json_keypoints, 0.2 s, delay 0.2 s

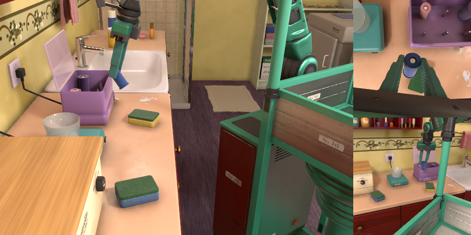R 467 555 194, 16 21 -96, 76 -65 -2, 35. Camera -490 962 530, 75 -50 -43, -55 -83 2
{"arm": {"points": [447.5, 529.3, 309.7, 445.9, 572.8, 194.5, 487.8, 537.1, 193.6]}}

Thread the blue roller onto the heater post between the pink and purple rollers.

{"arm": {"points": [494.8, 523.4, 312.2, 517.4, 589.8, 211.8, 555.2, 558.3, 211.5]}}
